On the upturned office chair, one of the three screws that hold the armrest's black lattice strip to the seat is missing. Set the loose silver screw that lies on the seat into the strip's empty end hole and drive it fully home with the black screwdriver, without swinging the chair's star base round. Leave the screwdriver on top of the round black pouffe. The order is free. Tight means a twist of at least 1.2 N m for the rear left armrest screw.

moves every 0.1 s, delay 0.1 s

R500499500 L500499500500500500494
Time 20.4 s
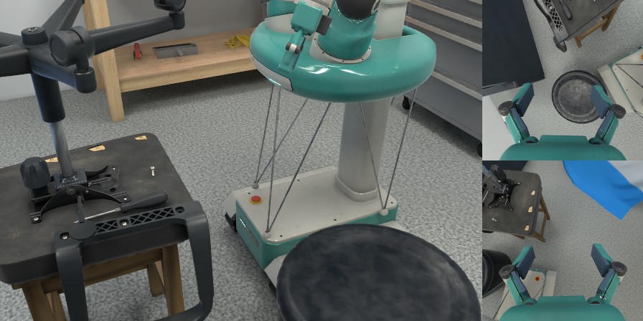C532 R433595629445575464444499583096e510499670 L524596487463590477516530594096e589496533

L496503501502501500500
L489510502504503499488
L478520503507506497500
L468530505510509497492
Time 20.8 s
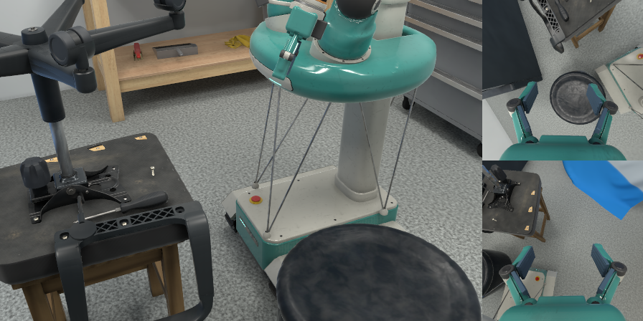C532 R433595629445575464444499583096e510499670 L519601488464592485521524595084e583497526

L461536506511510497500
L458539507511509498492
L456540507511509499500
L455540507510508500493
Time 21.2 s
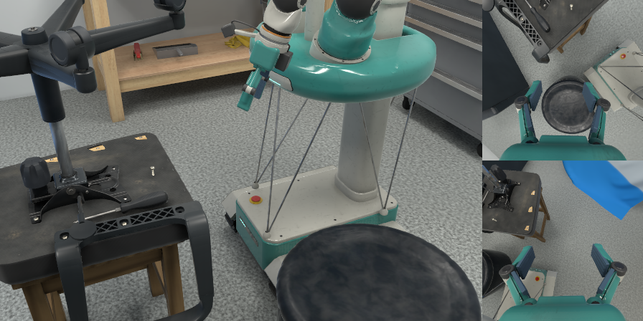C532 R432595629445575464444499583096e510499670 L501618491467594505535507593071e561507507

L456539508509507502500
L456537510507507503493
L457535511506506504500
L457533512505506505492
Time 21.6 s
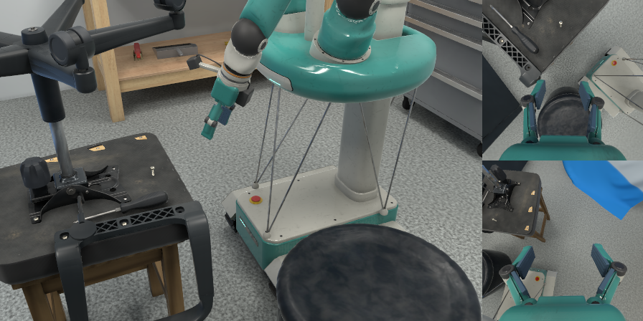C532 R432595629445575464444499583096e510499670 L482635495466592520545497589059e542523496

L457530513504506505500
L458528514504505506492
L459526516503505507500
L460524517502505507493
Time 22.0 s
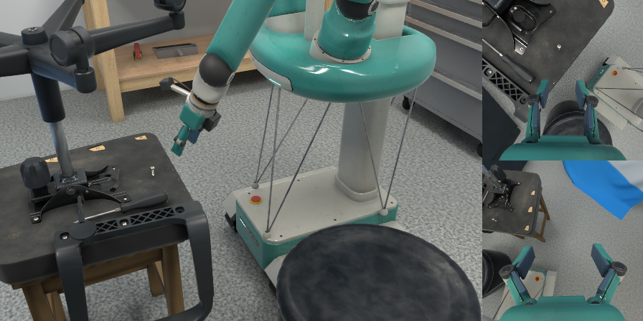C532 R432595629445575464444499583096e510499670 L464649501462588529552495585046e527539494

L460521518502504507500
L461519518501504507493
L467514516501504507500
L476509512500502506500
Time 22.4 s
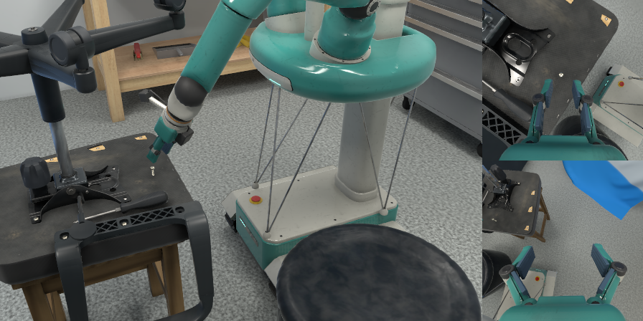C532 R432595629445575464444499583096e510499670 L448658509456584534558498581034e516552497

L486504507500501504500
R501498501
L499499500
hold
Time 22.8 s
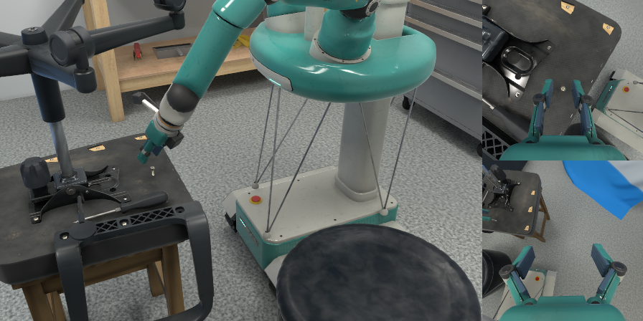C532 R432595629445575464444499583096e511499670 L444660511454582534559500581034e513554498

hold
hold
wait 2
L501497500
hold
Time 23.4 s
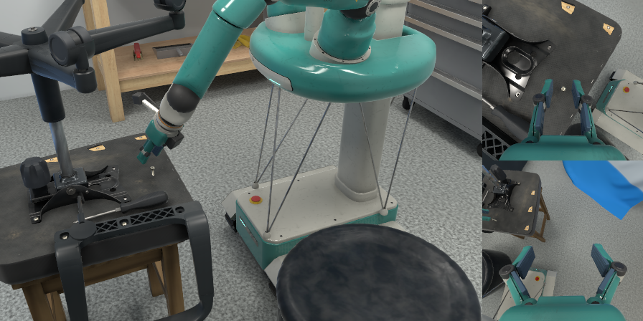C532 R432595629445575464444499583096e511499670 L444660511454582534559500581034e513554498

hold
L500498500
hold
L500500500
L501506501
L501512502
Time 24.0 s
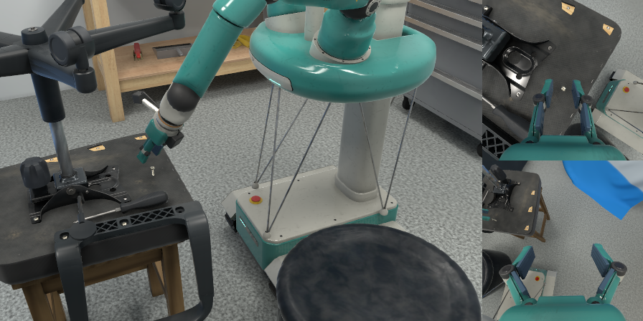C532 R433595629445575464444499583096e511499670 L444660510454582534559500581034e513555498

L501514501
L501514501500500500490
L500512500
L500509500
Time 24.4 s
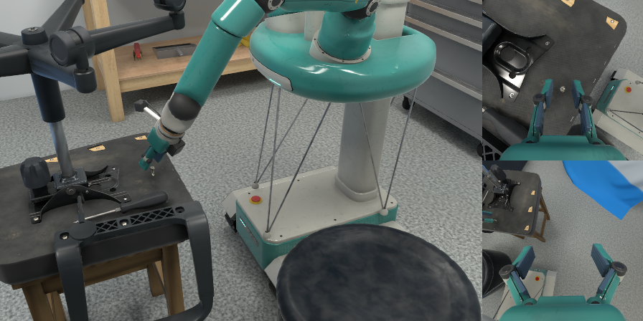C532 R433595629445575464444499583096e511499670 L444666511454582534559500581034e512560498

L500504500
hold
hold
L501498500500500500476
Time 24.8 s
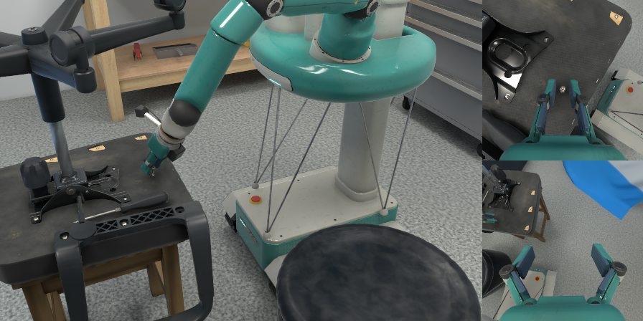C532 R432595629445575464444499583096e511499670 L444668511454582534559500581024e512561498

hold
hold
hold
hold
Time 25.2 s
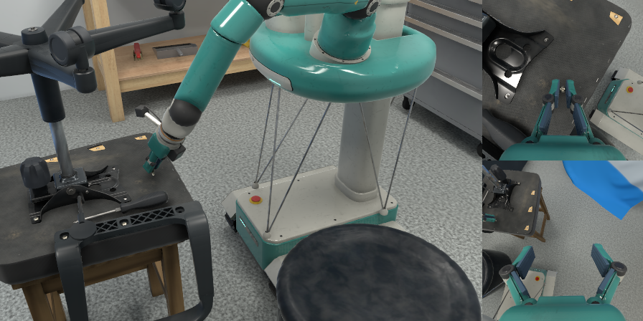C532 R432595629445575464444499583096e511499670 L444668511454582534559500581011e512561498

hold
L500490500
L501481499
L503473494500498500500
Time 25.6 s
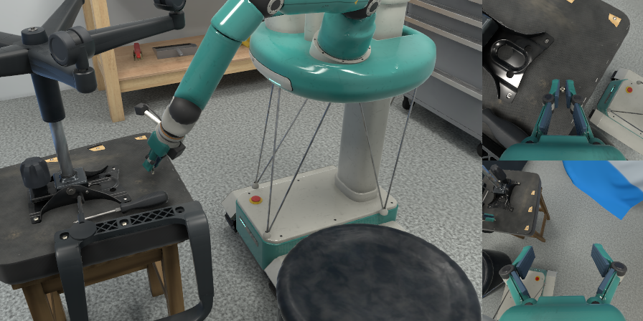C532 R432595629445575464444499583096e511499670 L444665511454582534559500581011e513558498

L507472487500495500500
L514479474500491500500
L521490462500488500500
L524497456500486500500
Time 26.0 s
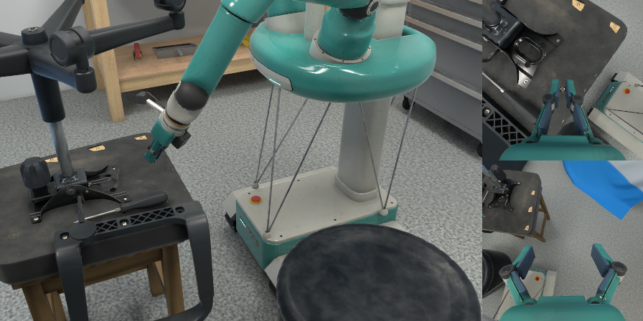C532 R432595629445575464444499583096e511499670 L449656502451582529551500586011e517551496

L524499455500486500500
L524500455500485500500
L524500455500485500500
L522502458500487500500
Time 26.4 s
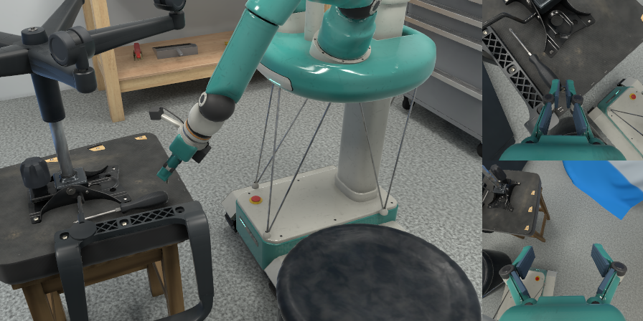C532 R433595629445575464444499583096e511499670 L461657480445582516528500596011e530549487

L519505464500489500500
L512510478500492500500
L505513490499496500500
L501509497
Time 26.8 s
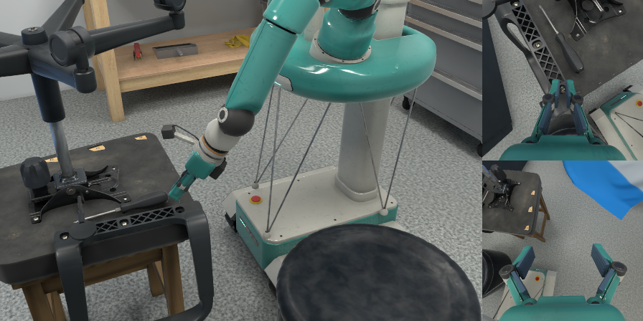C532 R433595629445575464444499583096e511499670 L466660470443582510517499599011e534552483

hold
hold
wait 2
L501500501
L501502501
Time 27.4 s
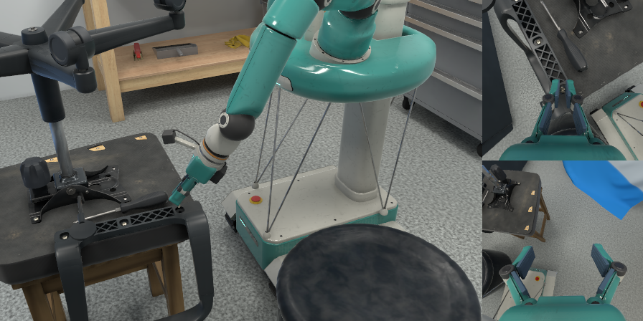C532 R432595629445575464444499583096e511499670 L466662469443582509516500599011e534554483

L501504501
L501504501
L501504500
L500504500
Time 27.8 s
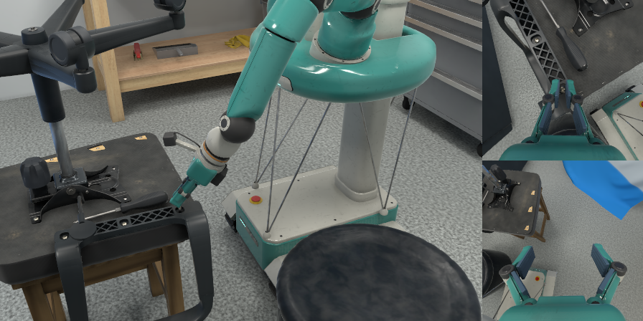C532 R432595629445575464444499583096e511499670 L467664470443582509516500599011e533556483

L500504500
L500504500
L500504500
L500504500
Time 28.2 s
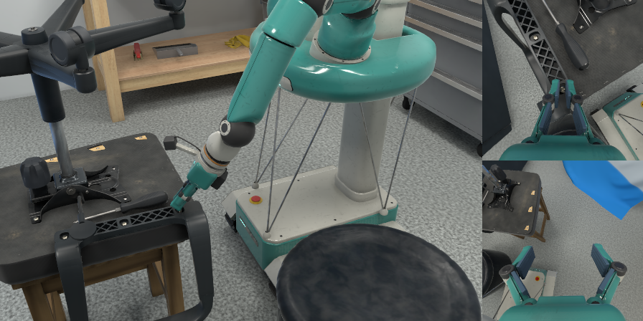C532 R432595629445575464444499583096e511499670 L466666470443582509516500599011e533558482

L501504500
L501504500
L500499500
hold
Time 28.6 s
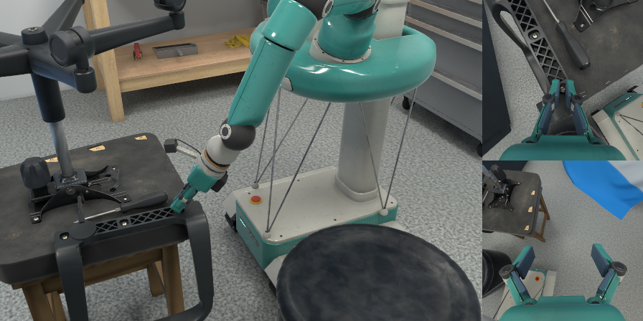C532 R433595629445575464444499583096e511499670 L466667470443581509516500599011e533559482

hold
L501499501
hold
hold
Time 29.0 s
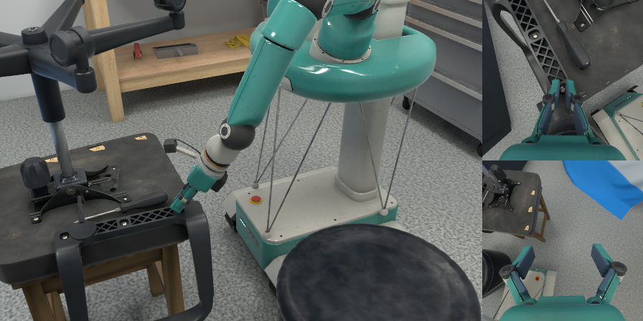C532 R433595629445575464444499583096e511499670 L466667470443582509516500599011e533558482

L500499500500500500516
hold
hold
hold
hold
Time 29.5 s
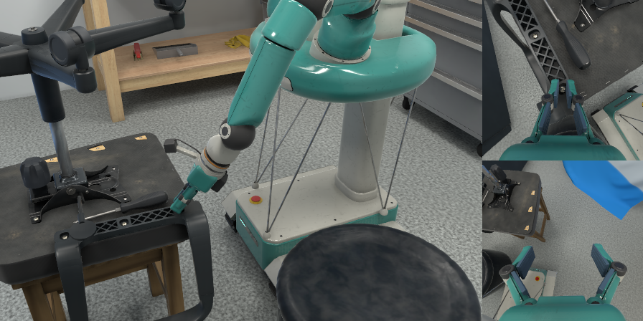C532 R433595629445575464444499583096e511499670 L466667469443582509516500599023e533558482

hold
hold
hold
L501491501498500498500
L501483501495500496507
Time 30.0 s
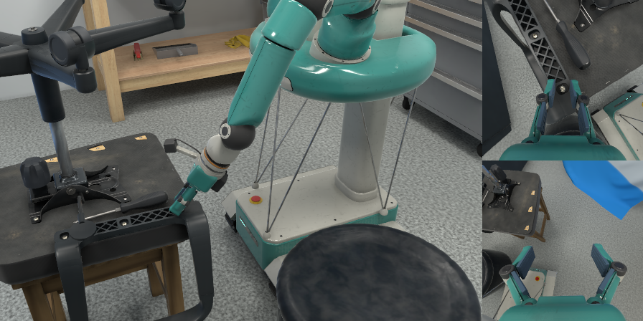C532 R432595629445575464444499583096e511499670 L467666470444583508516501599027e533557483

L500483500493499495500
L501490501493499495500
L501493502492499494500
L502493502492499494500
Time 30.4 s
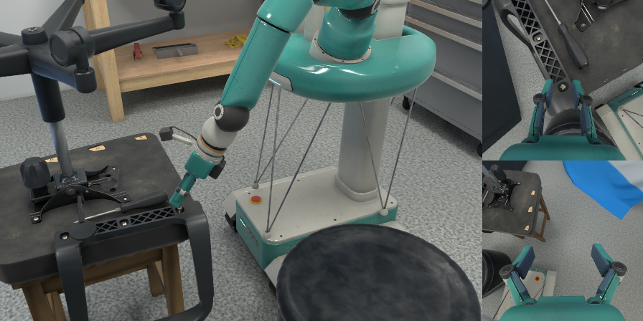C532 R432595629445575464444499583096e511499670 L467661470451587498515511598034e531550486

L503494503492499494500
L504495503492498494510
L503495504491498497500
L502495506491498500500
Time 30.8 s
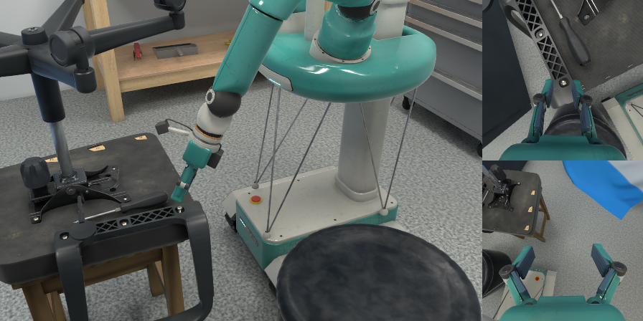C532 R432595629445575464444499583096e511499670 L468660471459590487515521597041e528546489

L501494507491498502500
L502495507491498501500
L503496507490497502500
L503497512489496507500
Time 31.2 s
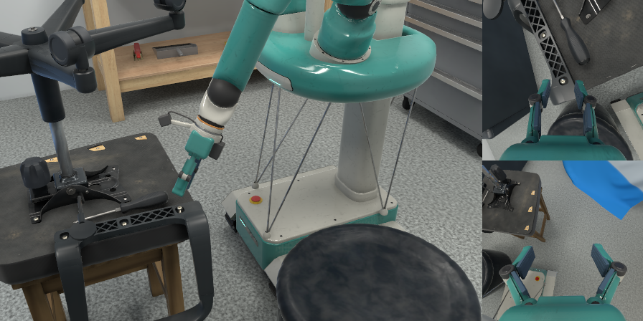C532 R433595629445575464444499583096e511499670 L469658474458587475512533594044e527544491

L502499516490495515500
L499503517494494522500
L497507515500494526500
L496509512505494528500
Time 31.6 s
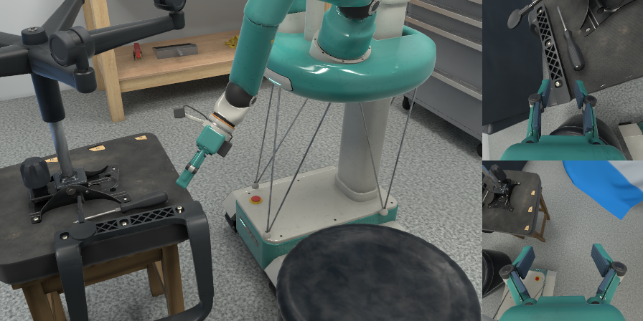C532 R432595629445575464444499583096e511499670 L469659481438568461491543590044e524551490

L496508509508494528500
L497508507510494527500
L498507505510495527500
L498507504511496527500
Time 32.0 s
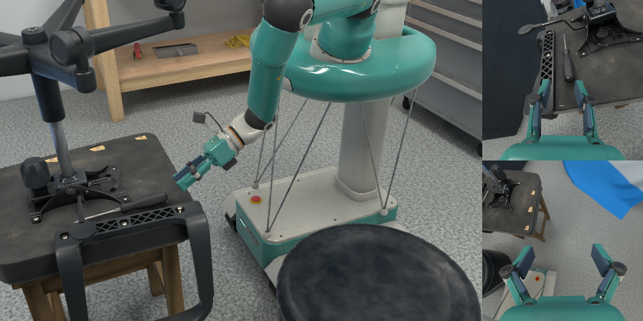C532 R433595629445575464444499583096e511499670 L467663484418543462469523592044e525570485

L498506504510497524500
L499504504508498519500
L500502503505499514500
L500500501
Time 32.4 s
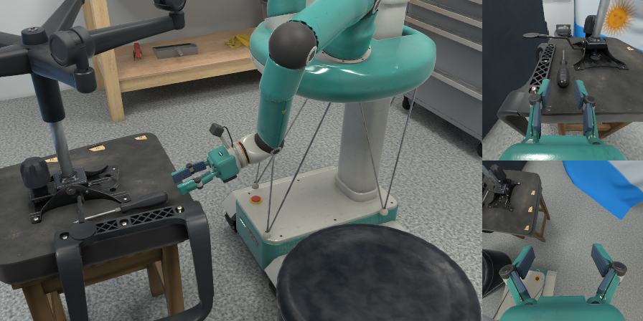C532 R433595629445575464444499583096e511499670 L466665486410522463463501593044e527585484

hold
L500499500500500500500
L500499500
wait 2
L495504498498500503500
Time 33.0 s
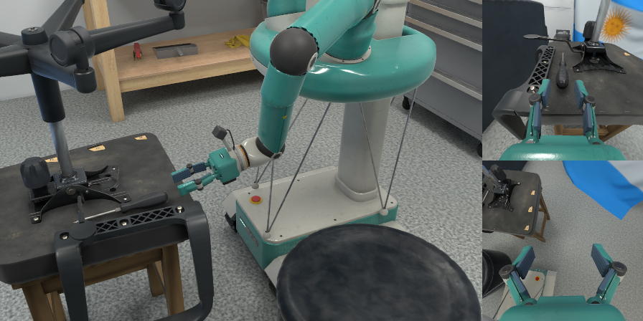C532 R433595629445575464444499583096e511499670 L466665486409521463463500593044e528585484

L489509496497500506500
L485513494497501508500
L483513493497501508500
L483510493498501506500
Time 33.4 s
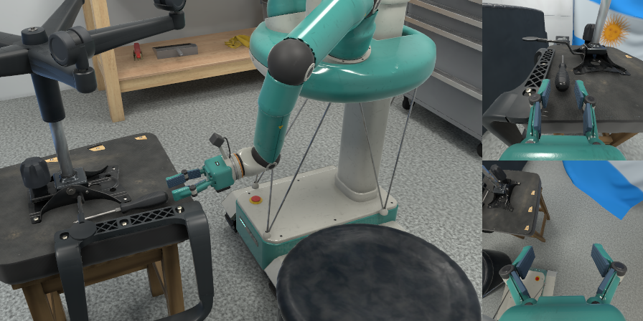C532 R432595629445575464444499583096e511499670 L460670484408511464463500593044e526596487

L483506494499500503500
L485503495
L488502496500500501500
L494500497
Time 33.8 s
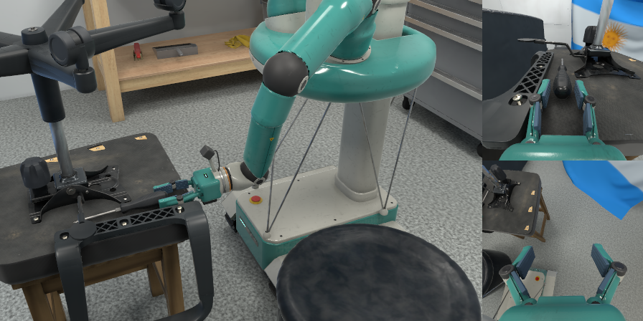C532 R432595629445575464444499583096e511499670 L453673481407506464464500593044e524600490

hold
hold
L500499500500500499460
L500499500500500499460
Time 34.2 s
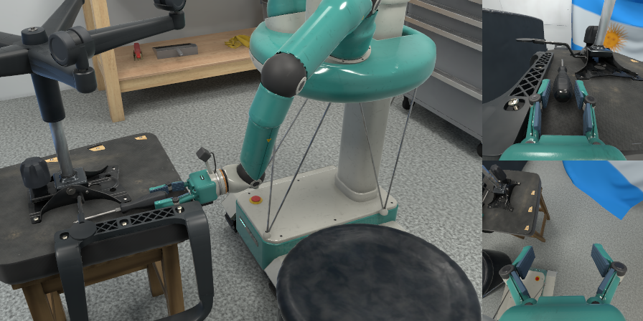C532 R433595629445575464444499583096e511499670 L452673481407506464464500593044e524600490

L500499500500500500460
L500498500500500500464
hold
hold
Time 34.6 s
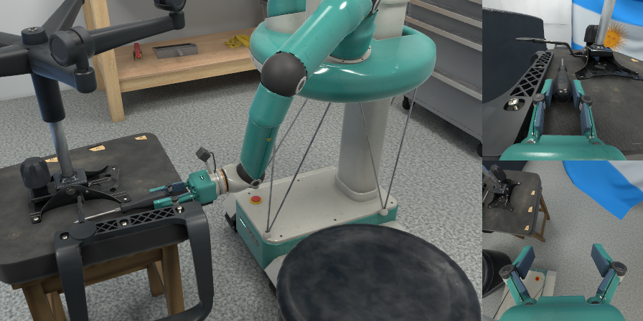C532 R432595629445575464444499583096e511499670 L452673481407506464464500593034e524600490

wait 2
L505492501501500499500
L509485502503501498500
L513480503505501498500
L514477503505501497500
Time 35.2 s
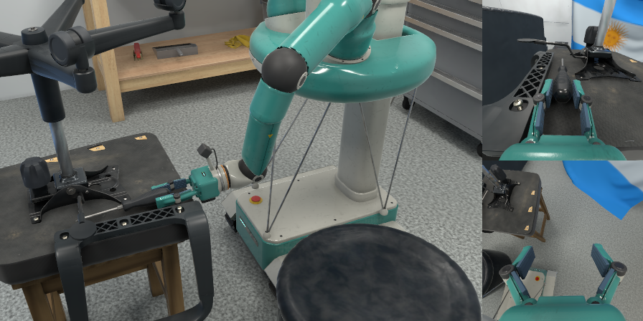C532 R432595629445575464444499583096e511499670 L455669481407510465464498593034e525593487

L513474500505502494500
L511472497505504491500
L511469496504505489500
L513466495504505487500
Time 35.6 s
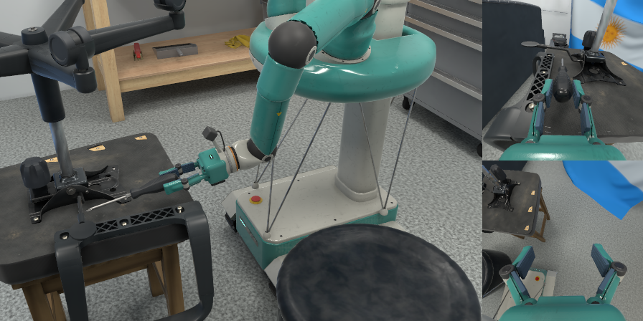C532 R432595629445575464444499583096e511499670 L460658481408522469467494594034e529573482

L517465495503504484500
L519464494503504482500
L521464494502505481500
L521465494502505480500
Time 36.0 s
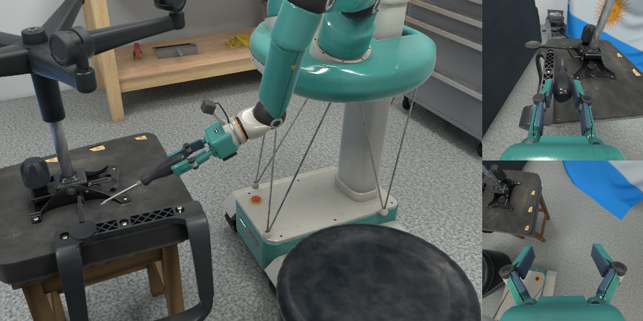C532 R432595629445575464444499583096e511499670 L467645479413542476471496596034e535551483

L519467494501504479500
L514468495501504479500
L508471496501504480500
L502474495500504481500
